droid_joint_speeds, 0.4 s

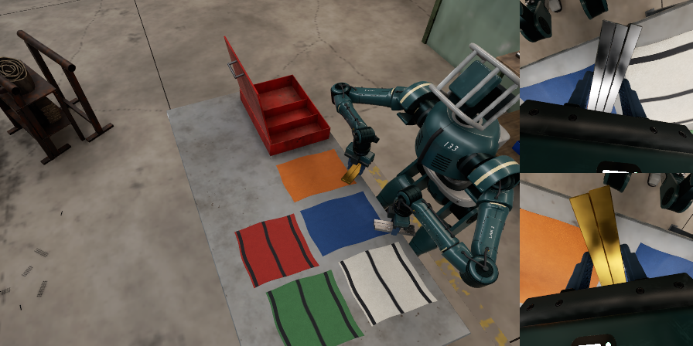R joints 71 48 -77 133 81 -98 52, 319 -154 77, 0 0 -100, -51 86 0, 44. L joints 70 47 -75 132 80 -99 50, 321 150 77, -1 0 -100, 53 85 -1, 41. Torso joints 339. Base. Camera 1018 658 1319, -19 -59 -78, -94 34 -3

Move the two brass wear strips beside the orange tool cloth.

[0.00, 0.01, 0.00, 0.00, 0.00, 0.00, 0.00, 0.97, 0.00, -0.01, 0.00, 0.00, 0.00, 0.00, 0.01, 0.99, 0.000, 0.022, 0.033, 0.000]
